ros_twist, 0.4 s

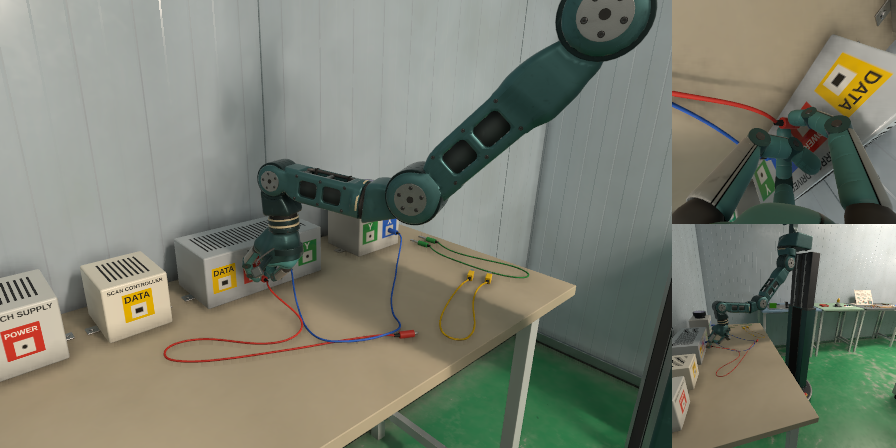R 634 22 873, 53 -18 -83, 78 -28 56, 21, tips 0 29 105, 13 7 150, -11 6 149. Base. Camera 33 744 1324, 48 -81 -33, -86 -51 0

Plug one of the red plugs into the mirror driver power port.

twist: {linear: {x: 0.025, y: -0.009, z: -0.001}, angular: {x: 0.00, y: 0.00, z: 0.00}}
gripper: {position: 0.006}
thumb: {thumb_x: 0.000, thumb_y: 0.000, thumb_z: 0.000}
index: {index_x: 0.000, index_y: 0.000, index_z: 0.000}
middle: {middle_x: 0.000, middle_y: 0.000, middle_z: 0.000}
cmd_vel: {linear: {x: 0.000, y: 0.000}, angular: {z: 0.000}}
